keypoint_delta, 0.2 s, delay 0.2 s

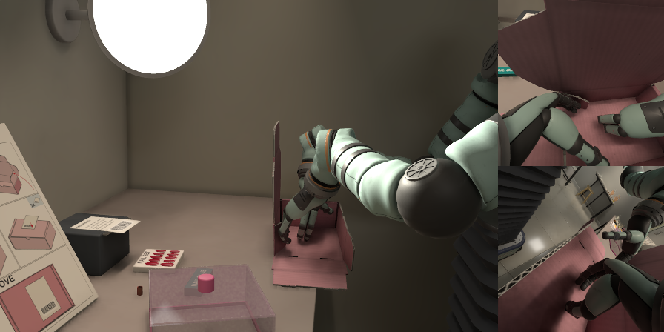R 129 323 1024, -17 98 8, -15 5 -99, 30, tips 12 18 104, 18 61 105, 4 61 105. L 124 280 944, 34 68 65, 85 -51 10, 81, tips 13 11 103, 18 -89 104, 4 -90 105. Base. Camera 1120, 0 17 98, 100 -3 0

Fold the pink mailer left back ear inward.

R500508498502498511500500497t500500500i502514501m500500500 L516470467516525459506508488t500500500i500500500m500500500 B500500500
